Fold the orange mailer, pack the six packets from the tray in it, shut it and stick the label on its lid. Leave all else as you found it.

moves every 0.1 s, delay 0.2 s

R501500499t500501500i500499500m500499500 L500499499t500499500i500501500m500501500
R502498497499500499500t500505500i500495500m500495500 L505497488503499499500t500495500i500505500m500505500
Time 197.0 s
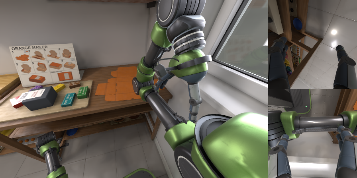C540 R535553299500600500460500592126t500425646i512574647m488574647e516576348 L357706310467588535532545417126t500575645i512426647m488426647e426658240 E476539

R502497496498500499500 L512493470507498498500i500505500m500505500
Rt500504500i500496500m500496500 L514492466508497497500t500495500i500505500m500505500
R501499498t500504500i500496500m500496500 L510494477t500495500i500504500m500504500
Rt500504500i500496500m500496500 Lt500495500i500505500m500505500
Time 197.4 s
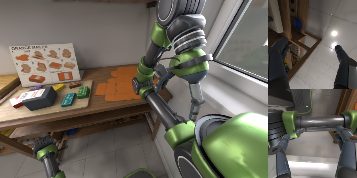C540 R536553298501600498460502592122t500430646i512569647m488569647e516576348 L359705303468587538534548419122t500570646i512431647m488431647e429660236 E476539

Rt500504500i500496500m500496500 Lt500496500i500504500m500504500
Rt500504500i500496500m500496500 Lt500496500i500504500m500504500
Rt500504500i500496500m500496500 Lt500496500i500504500m500504500
Rt500504499i500497499m500497499 Lt500496500i500504500m500504500
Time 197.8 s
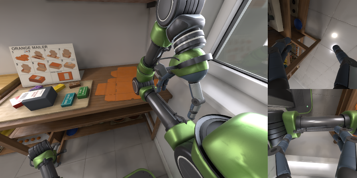C540 R536553298501600498460503592112t500435646i512564647m488564647e516576348 L361704300468586540536550421111t500565646i512437647m488437647e432662231 E476539

Rt500504499i500497499m500497499 Lt500496500i500504500m500504500
R501499498t500504500i500496500m500496500 L500499499t500496500i500504500m500504500
Rt500505500i500495500m500495500 Lt500496500i500504500m500504500
Rt500506500i500494500m500494500 Lt500496500i500504500m500504500
Rt500505500i500495500m500495500 Lt500496500i500504500m500504500
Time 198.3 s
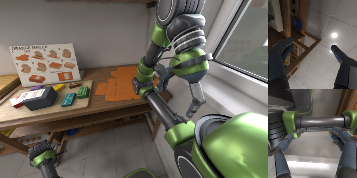C540 R536553298501600498460503592101t500440645i512559646m488559646e516576348 L361704300468586540536550421100t500559646i512442647m488442647e432662231 E476539

R501500499t500505500i500495500m500495500 Lt500496500i500504500m500504500
Rt500506500i500495500m500495500 Lt500496500i500504500m500504500
Ri500495500m500495500 Lt500496500i500504500m500504500
Rt500505500i500495500m500495500 Lt500496500i500505500m500505500
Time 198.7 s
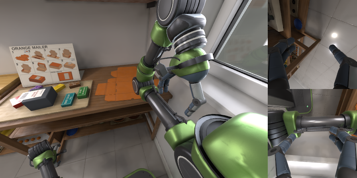C540 R536553298501600498460503592089t500446645i512553647m488553647e516576348 L361704300468586540536550421091t500555646i512446647m488446647e432662231 E476539

Rt500505500i500495500m500495500 Lt500496500i500505500m500505500
Rt500505500i500495500m500495500 Lt500496500i500505500m500505500
Rt500505500i500495500m500495500 Lt500496500i500505500m500505500
Rt500505500i500495500m500495500 Lt500496500i500505500m500505500
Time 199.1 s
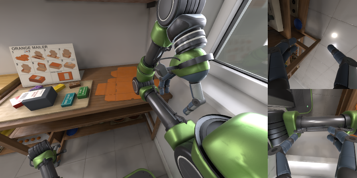C540 R536553298501600498460503592077t500453645i512547646m488547646e516576348 L361704300468586540536550421081t500550646i512451647m488451647e432662231 E476539

Rt500505500i500495500m500495500 Lt500496500i500505500m500505500
Rt500505500i500495500m500495500 Lt500495500i500505500m500505500
Rt500505500i500495500m500495500 Lt500495500i500505500m500505500
Rt500505500i500495500m500495500 Lt500495500i500505500m500505500
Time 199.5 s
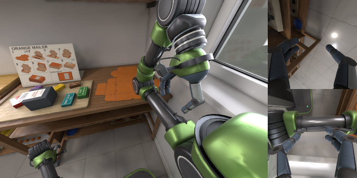C540 R536553298501600498460503592066t500459645i512541646m488541646e516576348 L361704300468586540536550421071t500545646i512457647m488457647e432662231 E476539

Rt500505500i500495500m500495500 Lt500495500i500505500m500505500
Rt500505500i500495500m500495500 Lt500495500i500505500m500505500
Rt500505500i500495500m500495500 Lt500495500i500505500m500505500
Rt500505500i500495500m500495500 Lt500495500i500505500m500505500
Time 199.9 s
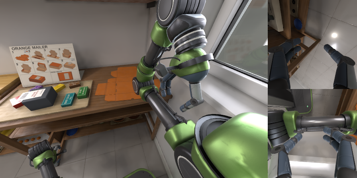C540 R536553298501600498460503592055t500464645i512536646m488536646e516576348 L361704300468586540536550421060t500540646i512463647m488463647e432662231 E476539

Rt500505500i500495500m500495500 Lt500495500i500505500m500505500
Rt500505500i500495500m500495500 Lt500495500i500505500m500505500
Rt500505500i500495500m500495500 Lt500495500i500505500m500505500
Rt500505500i500495500m500495500 Lt500494500i500505500m500505500
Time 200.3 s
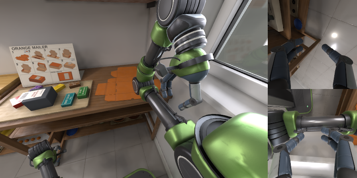C540 R536553298501600498460503592043t500470645i512530647m488530647e516576348 L361704300468586540536550421049t500534646i512468647m488468647e432662231 E476539

Rt500505500i500495500m500495500 Lt500494500i500505500m500505500
Rt500505500i500495500m500495500 Lt500494500i500505500m500505500
Rt500505500i500495500m500495500 Lt500494500i500505500m500505500
Rt500505500i500495500m500495500 Lt500494500i500505500m500505500
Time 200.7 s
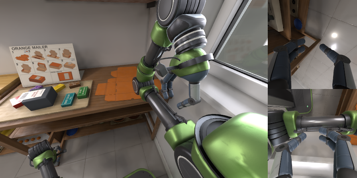C540 R536553298501600498460503592032t500476645i512525647m488525647e516576348 L361704300468586540536550421036t500527646i512474647m488474647e432662231 E476539

Rt500505500i500495500m500495500 Lt500494500i500505500m500505500
Rt500505500i500495500m500495500 Lt500494500i500505500m500505500
Rt500505500i500495500m500495500 Lt500494500i500505500m500505500
Rt500505500i500495500m500495500 Lt500494500i500505500m500505500
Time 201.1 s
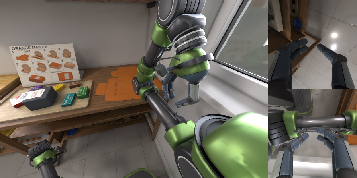C540 R536553298501600498460503592020t500482645i512519647m488519647e516576348 L361704300468586540536550421023t500520646i512479647m488479647e432662231 E476539

Rt500505500i500495500m500495500 Lt500494500i500506500m500506500
Rt500505500i500495500m500495500 Lt500494500i500506500m500506500
Rt500505500i500495500m500495500 Lt500494500i500506500m500506500
Rt500505500i500495500m500495500 Lt500494500i500506500m500506500
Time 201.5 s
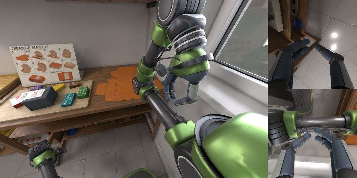C540 R536553298501600498460503592008t500488645i512513647m488513647e516576348 L361704300468586540536550421011t500513646i512485647m488485647e432662231 E476539

R501481500490501495500t500504500i500495500m500495500 L505497488504500500500i500506500m500506500
R500453501473501488500t500501500i500497500m500497500 L512494470511499500500t500499500i500503500m500503500
R502431498460501482500t500507497i500494498m500494498 L519489458517497499500t500492496i500506497m500506497
R505424492457501480500t500516491i500488494m500488494 L524485459520497499500t500485492i500511494m500511494
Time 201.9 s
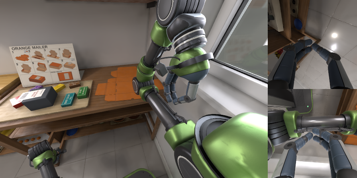C540 R536551298503600495461506592000t500494645i512508647m488508647e516575348 L361703299468585541536551422000t500506646i512492647m488492647e433662230 E476539

R509424486458502479500t500524485i500481490m500481490 L528477470521495496500t500476485i500519490m500519490
R512424481460501479500t500523485i500482490m500482490 L532469483521493491500t500477485i500519490m500519490
R511422482461501479500t500520487 L536462497521492487500t500479486
R508420488462500479500 L538457508521492485500
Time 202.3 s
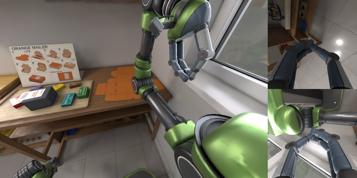C540 R538525295523582448470557576000t500499643i512503645m488503645e515575348 L369698286468575558540566437000t500501643i512496645m488496645e448664215 E476539

R504419497462499479500 L540455514522492485500t500481487
R501419506462499480500 L540454516522492484500
R499437509470499485500 L532464513518494487500
R499464506482500491500 L518479507
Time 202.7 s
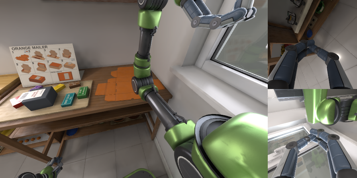C540 R541496290539541418489591541000t500501642i512502645m488502645e515574348 L382683287473562573558572461000t500499642i512497645m488497645e456664210 E476539

hold
hold
hold
hold
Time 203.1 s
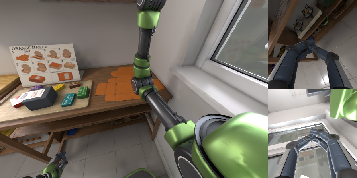C540 R540479292543513411501599515000t500501642i512502645m488502645e515575348 L391674291475553581567570475000t500499642i512498645m488498645e461663207 E476539

R501499499 L500499500
R501496499e500497500 L500496500e499497500
R501493499e500493500 L500493500e500493500
R501489498e499489500 L500488499e500488500
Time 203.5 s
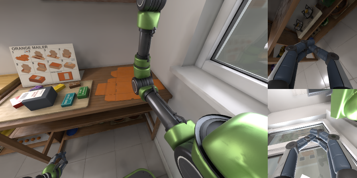C540 R540479292543512411502599514000t500501642i512502645m488502645e515575348 L391674291475553581567570475000t500499642i512498645m488498645e461663207 E476539

R501485498e499486500 L500485499e500485500
R501481498e499482500 L500481499e500481500
R501478499e499478500 L500478500e500478500
R501475499e499475500 L500474500e499476500
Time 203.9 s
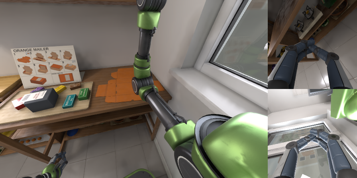C540 R540479292543512411502599514000t500501642i512502645m488502645e515576348 L391674291475553581567570475000t500499642i512498645m488498645e460664207 E476539

R500471499e499472500 L501471500e499475501
R500469499e499470500 L501469499e498475501
R500470499e499471500 L500470499e498475501
R501472499e500473500 L500471499e499475501
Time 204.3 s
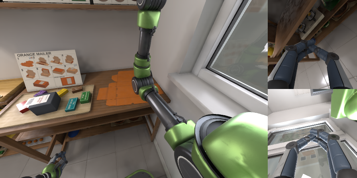C540 R540478292543512411502599514000t500501642i512502645m488502645e515576348 L391673291475553581567570475000t500499642i512498645m488498645e460664207 E476539

R501474498e500475500 L500473500e499475500
R501475498e500475500 L500475500e500475500
R501475498e499476500 L500475499e500475500
R501474499e499475500 L500474499e500475500
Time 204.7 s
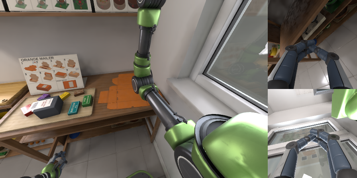C540 R540477292543512411502599514000t500501642i512502645m488502645e515575348 L391672291475553581567570475000t500499642i512498645m488498645e460664207 E476539

R501475499e499476500 L501475499e500475500
R501475499e499475500 L501474500e500475500
R500476499e499476500 L501475499e500475500
R500474499e499475500 L500474499e499475500
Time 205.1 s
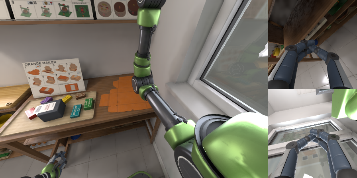C540 R541477292543512411502599514000t500501642i512502645m488502645e515575348 L391672291475553581567570475000t500499642i512498645m488498645e460664207 E476539

R501475499e499475500 L500475499e500475500
R501475498e500476500 L500475500e500475500
R501474498e499475500 L500474500e500475500
R501474498e499475500 L500474499e500475500
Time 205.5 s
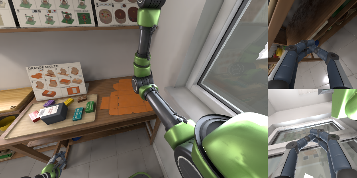C540 R540477292543512411502599514000t500501642i512502645m488502645e515575348 L391672291475553581567570475000t500499642i512498645m488498645e460664207 E476539

R501475499e499476500 L500475499e500475500
R501474499e499475500 L501474499e500475500
R500475499e499475500 L501474499e500475500
R501475498e499476500 L501474499e500475500
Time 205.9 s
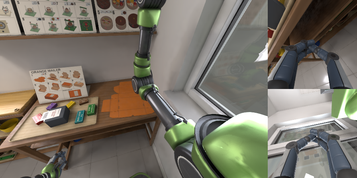C540 R541477292543512411502599514000t500501642i512502645m488502645e515575348 L391672291475553581567570475000t500499642i512498645m488498645e460664207 E476539

R501475498e499475500 L500474499e499475500
R501475499e499475500 L500475500e499475500
R501474499e499474500 L500474500e499475500
R500474499e499474500 L500474499e499475500
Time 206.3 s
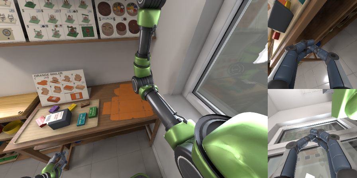C540 R541477292543512411502599514000t500501642i512502645m488502645e515575348 L391672291475553581567570475000t500499642i512498645m488498645e460664207 E476539

R501475498e499475500 L500474499e500475500
R501475498e499476500 L500475499e500475500
R501475498e499476500 L501475499e500475500
R501475499e499475500 L501475499e500475500
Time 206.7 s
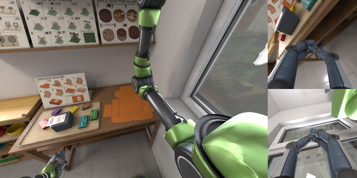C540 R540477292543512411502599514000t500501642i512502645m488502645e515575348 L391672291475553581567570475000t500499642i512498645m488498645e460664207 E476539

R501474499e499475500 L500474499e499475500
R501474499e499474500 L500473500e499475500
R500474498e499474500 L500473500e499475500
R500475498e499476500 L501475499e500475500
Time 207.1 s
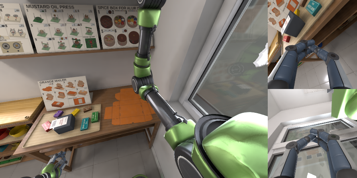C540 R541477292543512411502599514000t500501642i512502645m488502645e515575348 L391672291475553581567570475000t500499642i512498645m488498645e460664207 E476539

R501475498e499476500 L500475499e500475500
R501475499e500476500 L500475499e500475500
R501475499e500475500 L500474499e499475500
R501476499e499477500 L501476499e500475500
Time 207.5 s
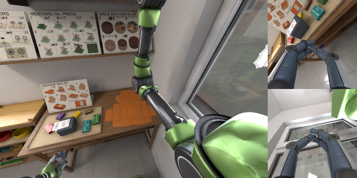C540 R540477292543512411502599514000t500501642i512502645m488502645e515575347 L391672291475553581567570475000t500499642i512498645m488498645e460664207 E476539

R501478498e499479500 L501478499e501475499
R501482498e499483499 L501482499e502477499
R501486498e499487499 L500486499e501482499
R501491499 L500490499e500489500
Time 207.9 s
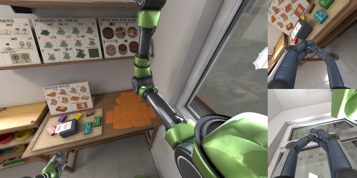C540 R541478292543512411502599514000t500501642i512502645m488502645e515575347 L391673291475553581567570475000t500499642i512498645m488498645e460664207 E476539

R500494499 L500494499
R500497499
hold
R501499498
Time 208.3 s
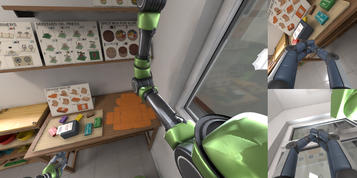C540 R540479292543512411502599514000t500501642i512502645m488502645e515576347 L391674291475553581567570475000t500499642i512498645m488498645e461663207 E476539

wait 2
R500498503498499499500
R492491525484498491500
R483485551468496482500
R475486570458495478500
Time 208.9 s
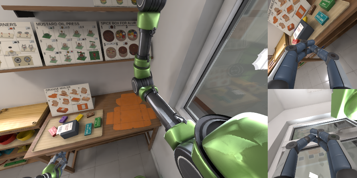C540 R540478293544510411503599512000t500501642i512502645m488502645e515576347 L391674291475553581567570475000t500499642i512498645m488498645e461663207 E476539

R473492577457494478500
R472502577459493480500
R472510574461493481500
R472519572463493483500
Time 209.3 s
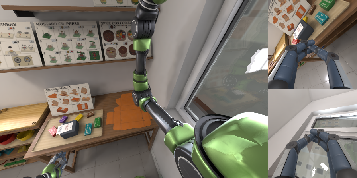C540 R532473318545456422528589465000t500501642i512502645m488502645e516596344 L391674291475553581567570475000t500499642i512498645m488498645e461663207 E476539

R472525571464494484500
R473533569466494486500
R474539567467494487500
R475546563468494488500
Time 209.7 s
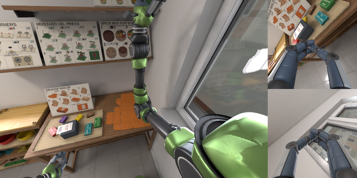C540 R521479347536418456548557434000t500501642i512502645m488502645e518615336 L391674291475553581567570475000t500499642i512498645m488498645e461663207 E476539

R476550560468494488500
R478551558469492490500
R479551558469490493500
R480553557470489495500
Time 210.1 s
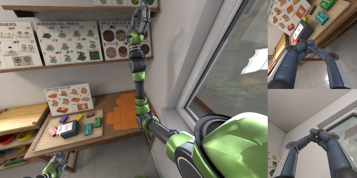C540 R512496371525403496560519422000t500501642i512502645m488502645e521630327 L391674291475553581567570475000t500499642i512498645m488498645e461663207 E476539

R481557555470489497500
R482561551470489498500
R483564546469490498500
R484567540470491498500
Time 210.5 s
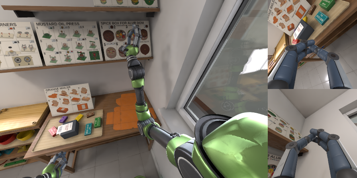C540 R504516393517408535570487430000t500501642i512502645m488502645e524638320 L391674291475553581567570475000t500499642i512498645m488498645e461663207 E476539

R485570536470492499500
R486573531470492499500
R487576526470493499500
R489578521471494499500
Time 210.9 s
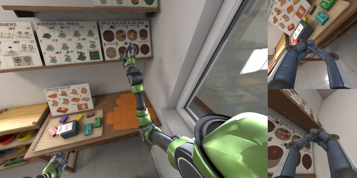C540 R498542409510427568577462448000t500501642i512502645m488502645e526644314 L391674291475553581567570475000t500499642i512498645m488498645e461663207 E476539

R491579516471495499500 L502499501
R492580511471496499500 L511498510500498498500
R493581507470497499500 L522497521499495495500
R493581505471498500500 L535497533499493493500
